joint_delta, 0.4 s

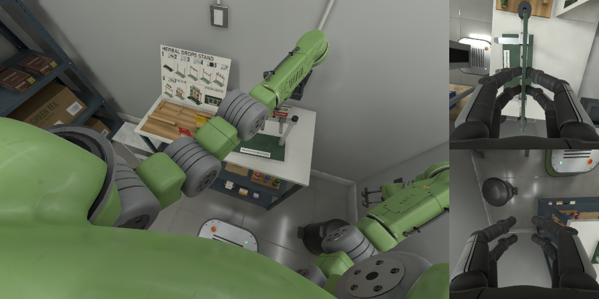R joints 40 -15 73 53 123 144 -7, 400 -465 149, 0 0 -100, 0 100 0, 25, tips 18 -20 147, 18 20 147, -18 21 147, -18 -20 146. L joints -25 56 31 16 109 143 -29, 633 8 269, -3 27 -96, 99 11 0, 0, tips 18 8 146, 18 -9 146, -18 -9 146, -18 7 146. Torso joints 802. Base. Head 19 61. Camera 96 19 791, 46 16 -87, 33 -94 0

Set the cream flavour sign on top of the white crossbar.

R500500500500500500500501t500501499i500500500m500500500r500500500 L500500501499499500499507t500504500i500495500m500495500r500504500 B500500500
